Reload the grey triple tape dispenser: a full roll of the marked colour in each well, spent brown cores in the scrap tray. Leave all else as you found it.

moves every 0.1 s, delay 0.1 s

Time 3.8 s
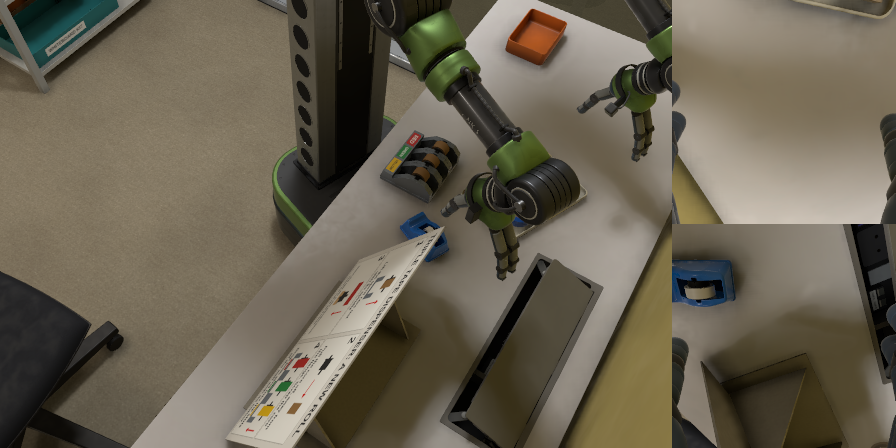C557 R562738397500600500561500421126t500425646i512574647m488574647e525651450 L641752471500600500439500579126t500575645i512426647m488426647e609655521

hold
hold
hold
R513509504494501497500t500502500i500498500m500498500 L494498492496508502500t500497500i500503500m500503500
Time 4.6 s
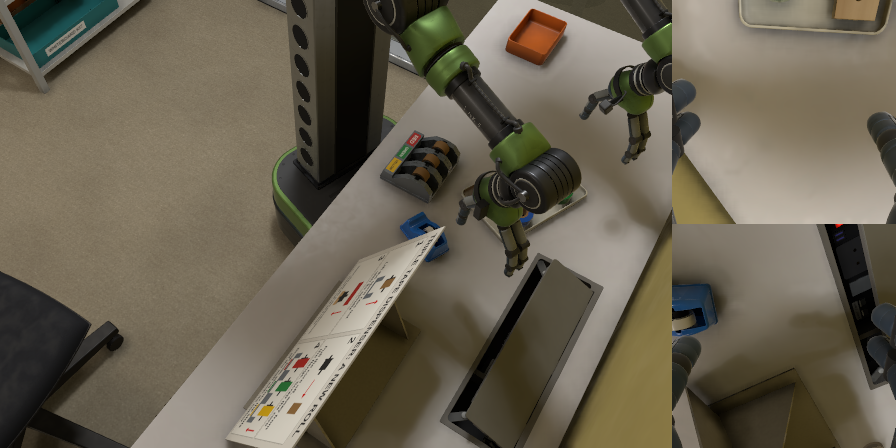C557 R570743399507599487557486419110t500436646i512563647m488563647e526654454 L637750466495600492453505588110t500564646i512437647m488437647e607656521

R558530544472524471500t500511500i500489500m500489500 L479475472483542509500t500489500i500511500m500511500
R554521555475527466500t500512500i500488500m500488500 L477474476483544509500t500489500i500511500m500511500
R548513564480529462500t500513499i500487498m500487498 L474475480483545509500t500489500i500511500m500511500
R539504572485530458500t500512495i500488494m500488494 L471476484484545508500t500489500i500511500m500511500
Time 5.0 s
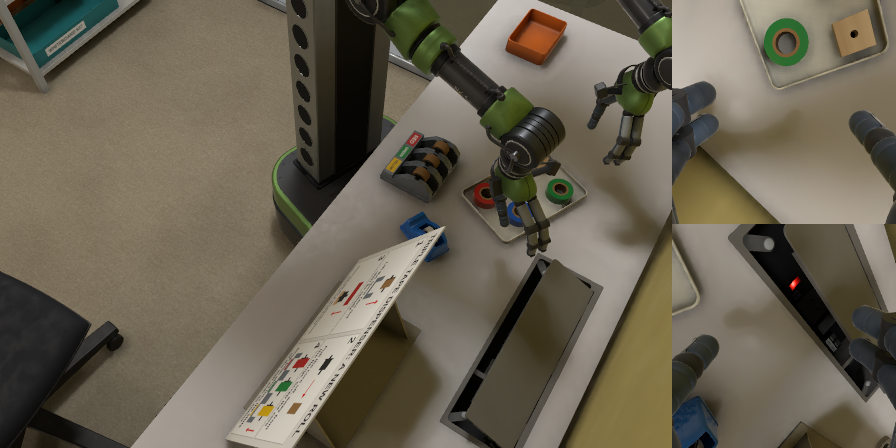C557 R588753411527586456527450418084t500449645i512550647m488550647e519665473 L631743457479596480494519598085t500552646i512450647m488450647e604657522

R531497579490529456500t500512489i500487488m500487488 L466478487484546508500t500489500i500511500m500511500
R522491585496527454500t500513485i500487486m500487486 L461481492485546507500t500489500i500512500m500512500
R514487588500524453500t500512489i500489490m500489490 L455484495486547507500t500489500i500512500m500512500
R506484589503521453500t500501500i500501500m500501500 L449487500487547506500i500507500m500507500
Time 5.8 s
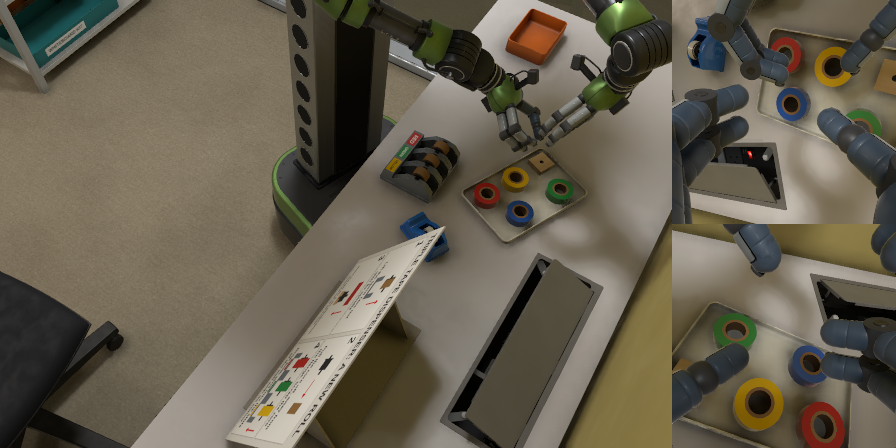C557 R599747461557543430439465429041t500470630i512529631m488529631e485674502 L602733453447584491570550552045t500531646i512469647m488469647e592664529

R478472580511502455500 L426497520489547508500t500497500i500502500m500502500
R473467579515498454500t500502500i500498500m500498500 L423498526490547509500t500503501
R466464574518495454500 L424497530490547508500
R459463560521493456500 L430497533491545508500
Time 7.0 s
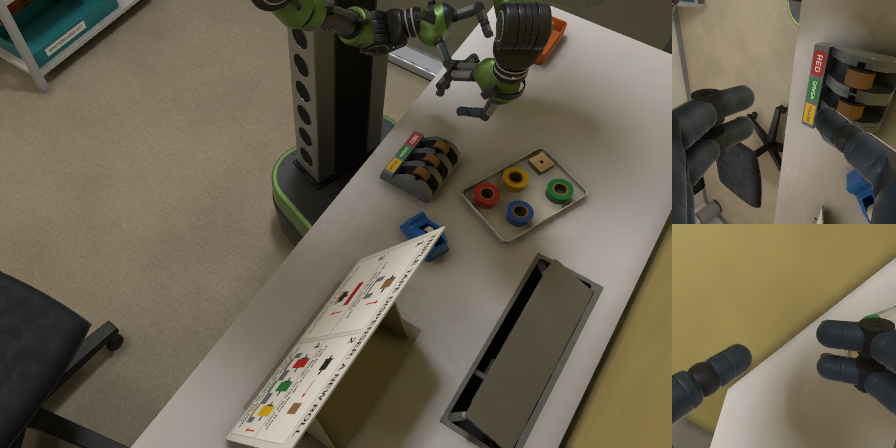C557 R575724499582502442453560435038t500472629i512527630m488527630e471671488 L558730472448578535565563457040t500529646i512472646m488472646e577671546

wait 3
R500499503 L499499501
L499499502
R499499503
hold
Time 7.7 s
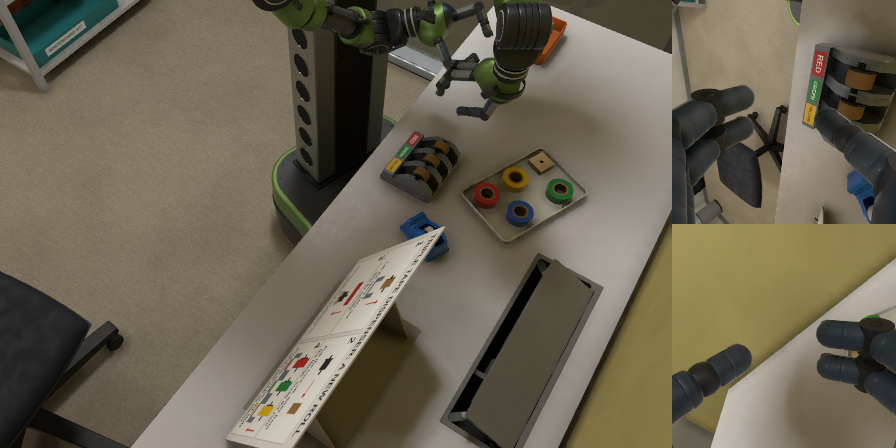C557 R575724500582502442453560435038t500472629i512527630m488527630e471671488 L558730472447578535565563457040t500529646i512472646m488472646e577671546

hold
hold
hold
R500502502 L500501501
R500508502e501508501 L500507501e500508500
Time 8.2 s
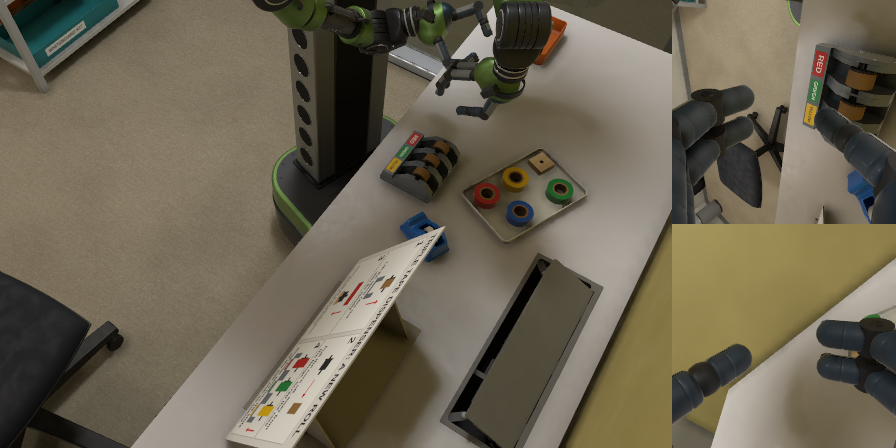C557 R575724500582502442453560435038t500472629i512527630m488527630e471671487 L558730472447578535565563457040t500529646i512472646m488472646e577671546

R500516502e501517501 L500516501e500517500
R500526501e502525501 L500526501e500525500
R500532501e503529503 L499532501e500528500
R500533501e503530503 L499533501e500529500
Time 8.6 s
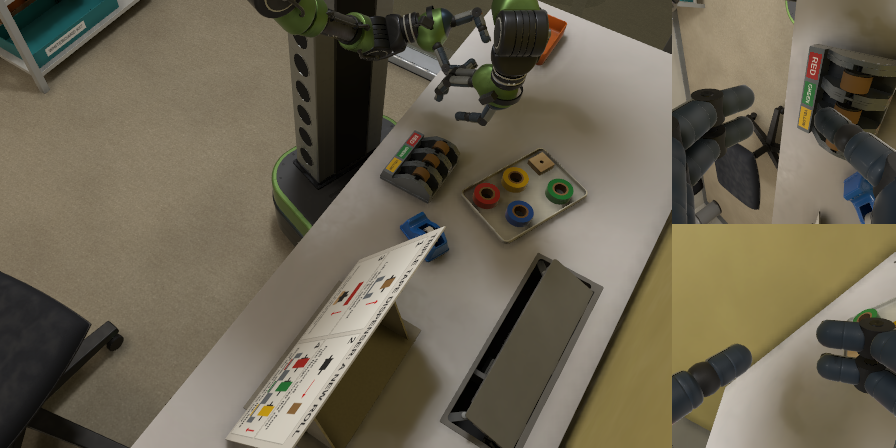C557 R575729500582502442453560435038t500472629i512527630m488527630e472675488 L558736472447578535565563457040t500529646i512472646m488472646e577675546

R500531501e502530502 L499531501e500529500
R500529501e501529501 L500529501e500529500
R500528501e500529500 L500528501e500529500
R500526501e498528499 L500525501e500529500
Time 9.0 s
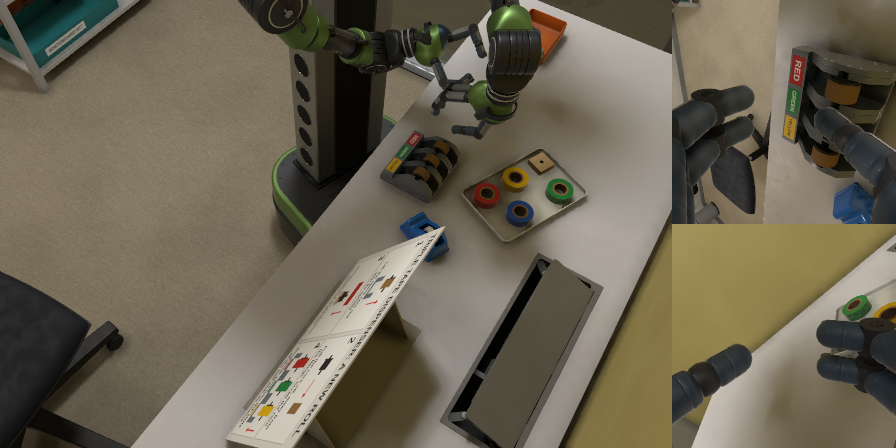C557 R575739500582502442453560435038t500472629i512527630m488527630e473684488 L558745472447578535565563457040t500529646i512472646m488472646e577684546

R500519501e495525497 L500519501e500527500
hold
hold
hold
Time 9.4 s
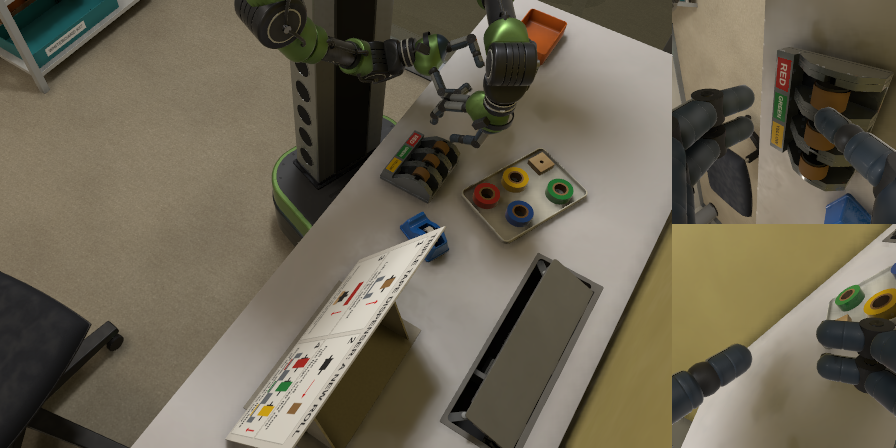C557 R575745500582502442453560435038t500472629i512527630m488527630e471692488 L558751472447578535565563457040t500529646i512472646m488472646e577692546

hold
hold
L502515499
L504530496
L504540496500501500500
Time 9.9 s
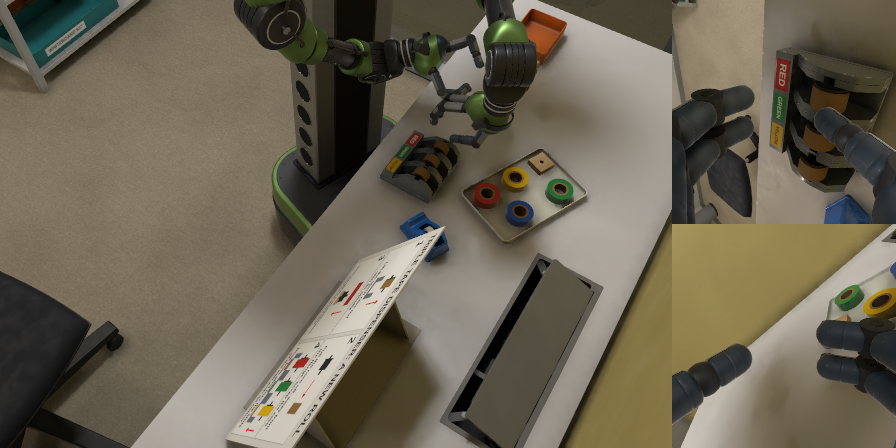C557 R575745500582502442453560435038t500472629i512527630m488527630e471692488 L558752472447578535565563457040t500529646i512472646m488472646e577693546

L503540497
L498534500
L495526504t500495500i500504500m500504500
L494516504t500487500i500512500m500512500
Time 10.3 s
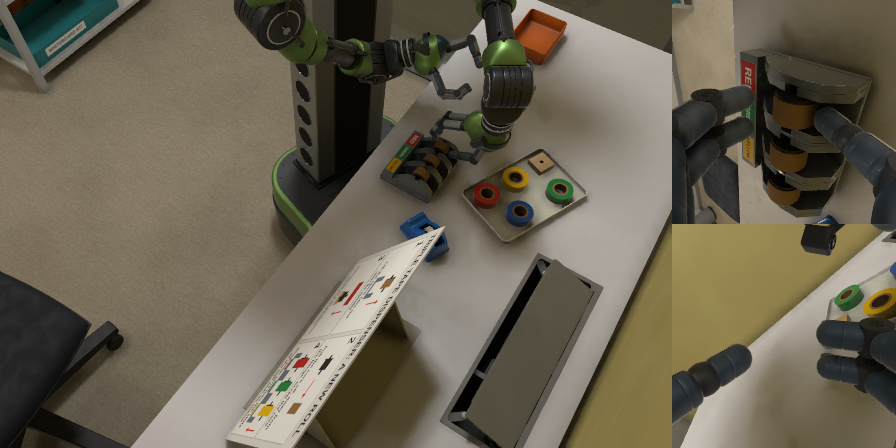C557 R575745500582502442453560435038t500472629i512527630m488527630e471692487 L559765470447577536564564457040t500529646i512472646m488472646e577692542

hold
Li500508500m500508500
L499501502t500496497i500502498m500502498
Lt500491495i500505497m500506497
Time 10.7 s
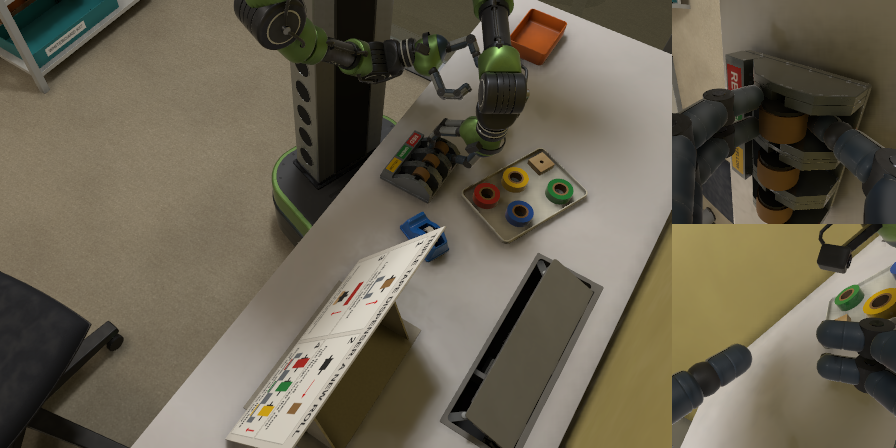C557 R575745500582502442453560435038t500472629i512527630m488527630e471692488 L558768471448578535564563457028t500523647i512478648m488478648e577692542

Lt500487494i500509496m500510496
L498500499t500488496m500510497
L496500497t500488496i500510497m500511497
hold
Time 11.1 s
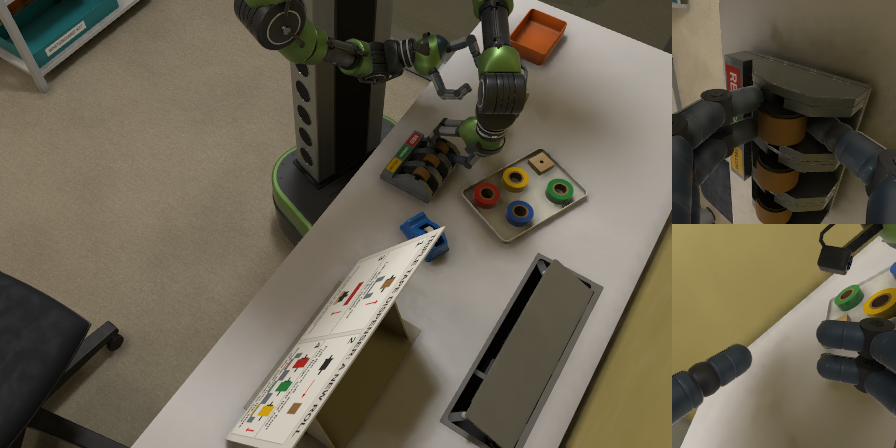C557 R575745500582502442453560435038t500472629i512527630m488527630e471692488 L558768471448578535564563457027t500521645i512478646m488478646e577692543

L497499498t500490497i500508498m500509497
L499493500t500489497i500509498m500510497
L499486501t500488496
L499476501
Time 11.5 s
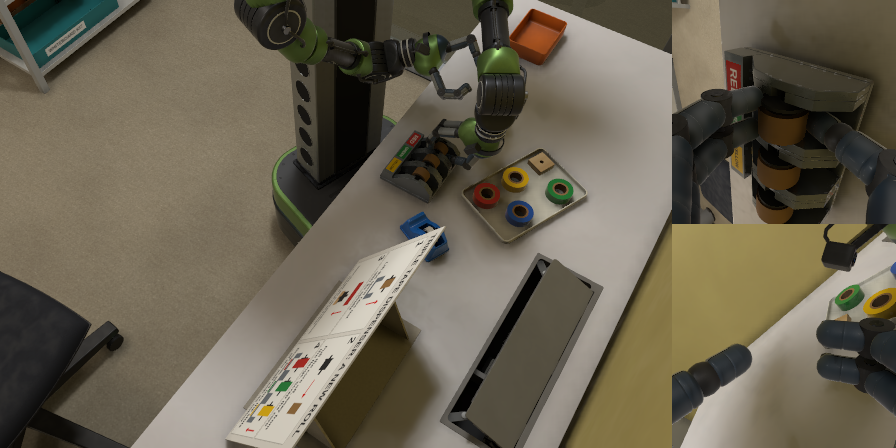C557 R575745500582502442453560435038t500472629i512527630m488527630e471692487 L557768470448578535564563457027t500522645i512478646m488478646e577691542

L501468502500498500500
L507465504502491501500
L516466508503482502500
L526468513505471503500
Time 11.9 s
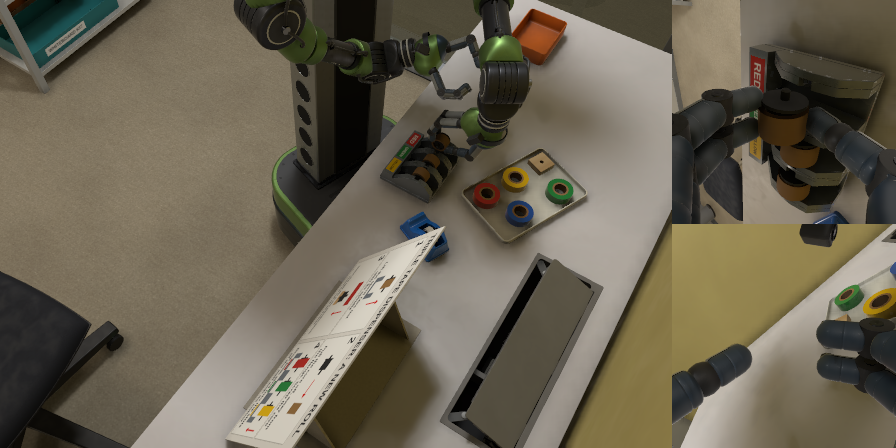C557 R575745500582502442453560435038t500472629i512527630m488527630e471692488 L557760471447578534565563458026t500521645i512478646m488478646e577692544

L535469517505463504500
L540470521505457505500
L543471524504454506500
L542474527502452506500
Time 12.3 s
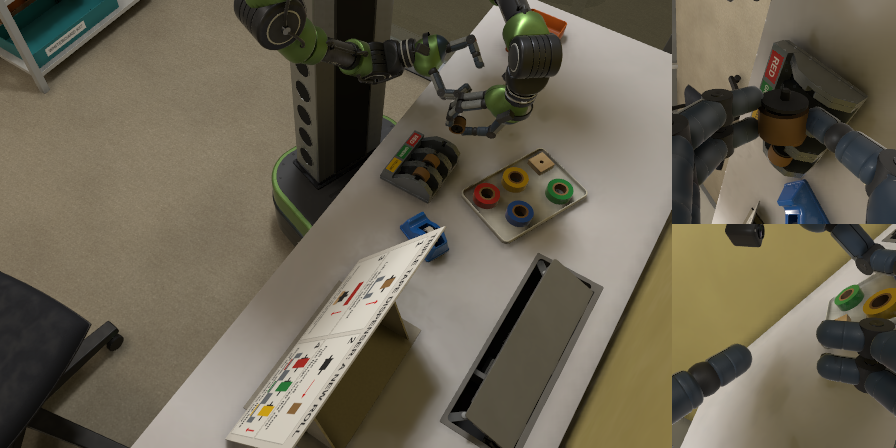C557 R575745500582502442453560435038t500472629i512527630m488527630e471692487 L568749475434574513573568490026t500521645i512478646m488478646e580694557

L540478529500451507500
L536485530497450507500
L531492531495451507500
L523501530494453507500
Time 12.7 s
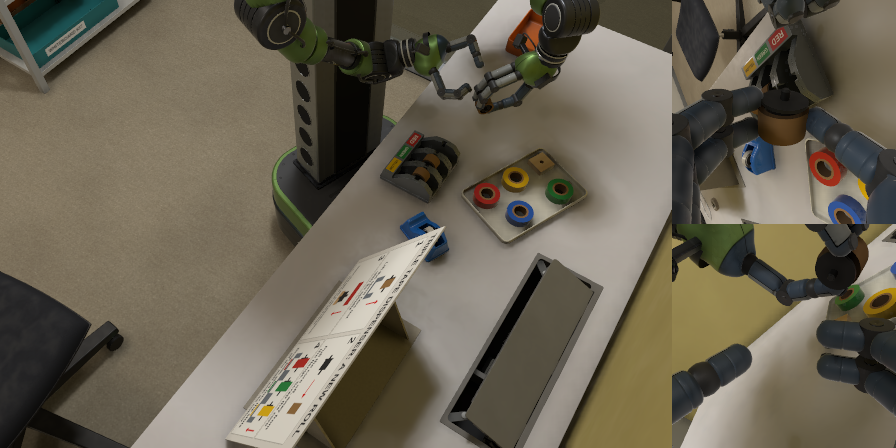C557 R575745500582502442453560435038t500472629i512527630m488527630e471692488 L579743482430569481565572523026t500521645i512478646m488478646e577695569

L516507529493456506500t500491497i500508497m500509497
L511508525495462505500t500492498i500507498m500508498
L508506521496469504500m500507498
L505503514498480503500t500492498i500506498
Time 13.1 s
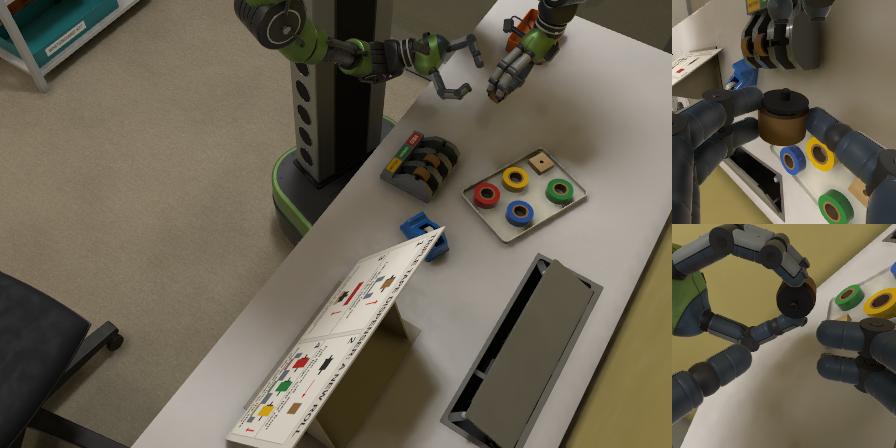C557 R575745500582502442453560435038t500472629i512527630m488527630e471692488 L586744491446562443541579546027t500522645i512479646m488478646e565692590

hold
hold
hold
hold
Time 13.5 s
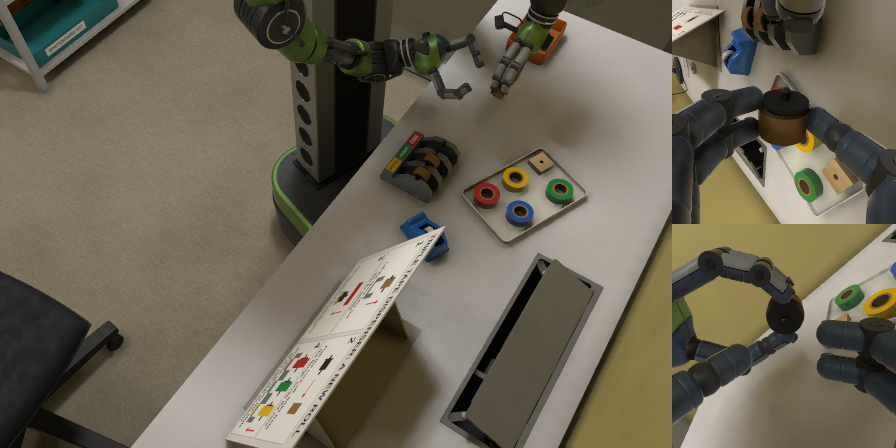C557 R575745500582502442453560435038t500472629i512527630m488527630e471692488 L587744493453560436533580550027t500522645i512478646m488478646e562690593

hold
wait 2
L500500499
hold
hold
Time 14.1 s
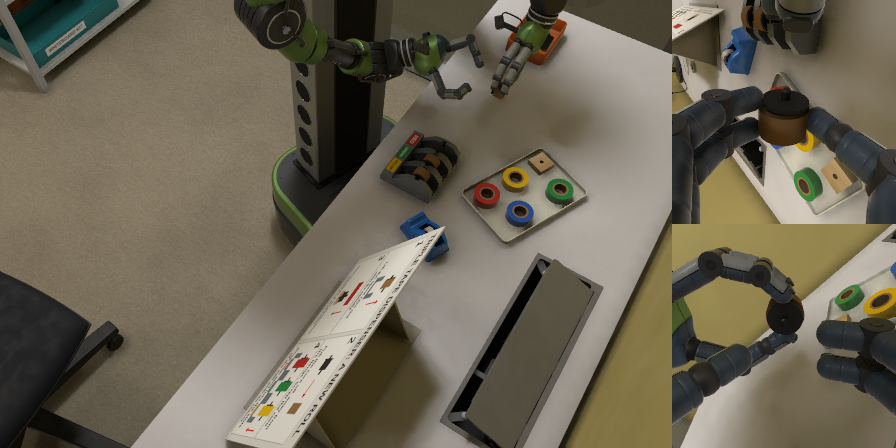C557 R575745500582502442453560435038t500472629i512527630m488527630e471692488 L587744493453560435533580550027t500522645i512478646m488478646e562690593

hold
hold
R508500494500499501500
R516500487501499502500
R522500483
